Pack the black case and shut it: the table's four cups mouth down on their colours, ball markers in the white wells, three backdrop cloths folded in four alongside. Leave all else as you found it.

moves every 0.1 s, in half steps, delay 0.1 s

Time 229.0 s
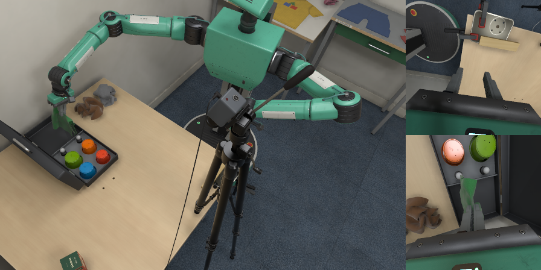C554 R366803481486597480445476420003e413737576 L561794460483599505446495416043e652701435

R598494477505500495500e501496496
R600494478505500495500e500496490
R600494480505500495500e501494488
R600494480505498497500e501494482
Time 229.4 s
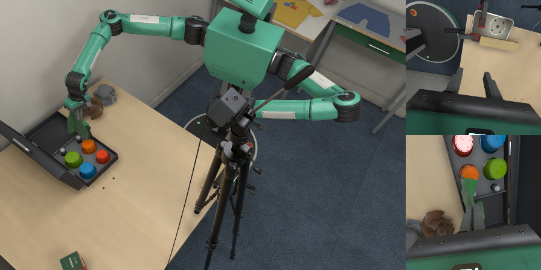C554 R386803476488598484444480420003e413736576 L561794460483599505446495416043e652701435

R600492480505498497500e501492478
R600494478505500495500
R598494477505500495500
R598498473505500497500
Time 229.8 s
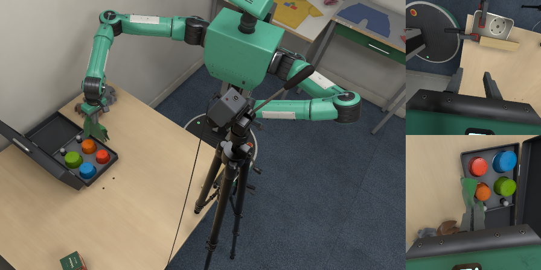C554 R407802471491599487444484419003e413735571 L561794460483599505446495416043e653702435

R594502470503500497500
R592510461503500497500
R587514456503500497500
R586518452e514500427
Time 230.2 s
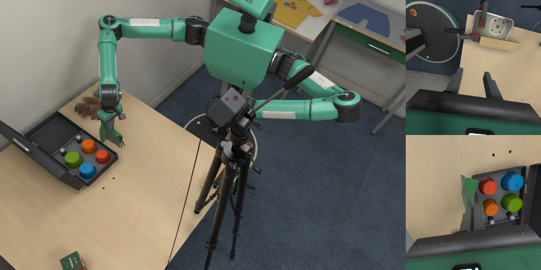C554 R425804464493599490444487418003e414736560 L561794460483599505446495416043e652702435

R586518452502500499500 Le499500498
R586516454502500499500e521506423 Le497498497
R586516454e523514423
R586520454502500499500e528514422
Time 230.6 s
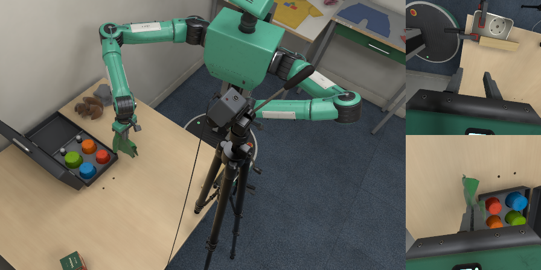C554 R443809453494599492443490418003e418736545 L561794460483599505446495416043e652701435

R582518454
R564522467500500498500
R542524480500500498500
R518514492
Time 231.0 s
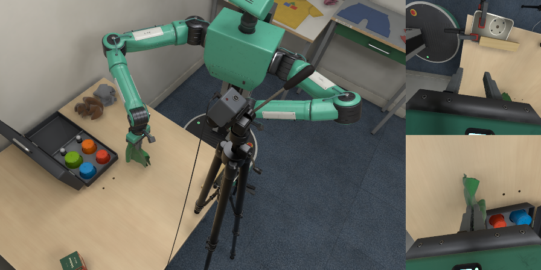C554 R456813445495600493443491418003e423739533 L561794460483598505446495416043e652701435

R506504500
hold
hold
hold
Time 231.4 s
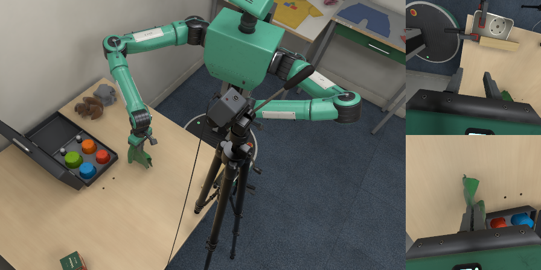C554 R457814445495600493443491418003e423739533 L561794460483598505446495416043e652701435

hold
hold
R500500502
hold
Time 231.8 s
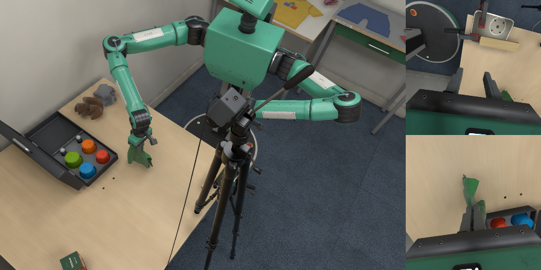C554 R457814445495600493443491418003e423739533 L561794460483598505446495416043e652701435

hold
hold
hold
hold
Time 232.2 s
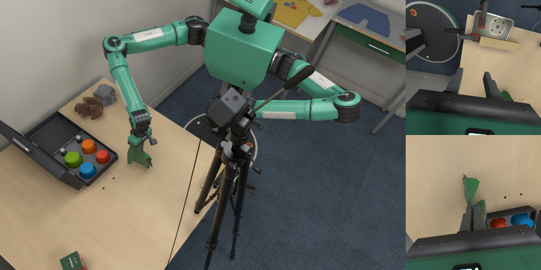C554 R457814445495600493443491418003e423739533 L561794460483598505446495416043e652701435

R504510501
R506522501
R508530502
R509526504
